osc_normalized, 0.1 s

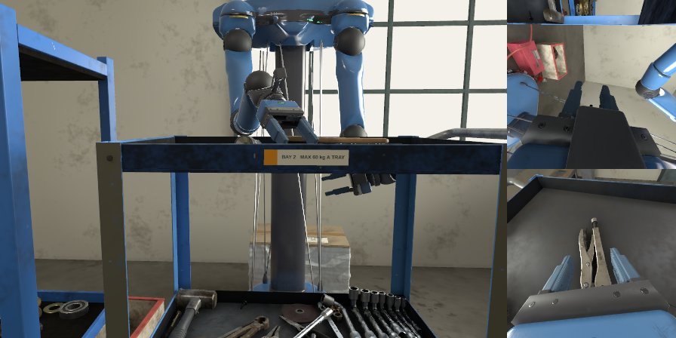R 727 -21 485, 68 40 -61, 51 -86 0, 68. L 417 93 335, -9 -96 -26, -17 -24 95, 36. Camera 1498 -77 516, -99 -5 -12, -5 100 0

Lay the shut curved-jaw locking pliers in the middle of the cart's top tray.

[-0.079, -0.047, 0.109, 0.000, 0.000, 0.000, -0.88, 0.000, 0.000, 0.000, 0.000, 0.000, 0.000, 0.24]
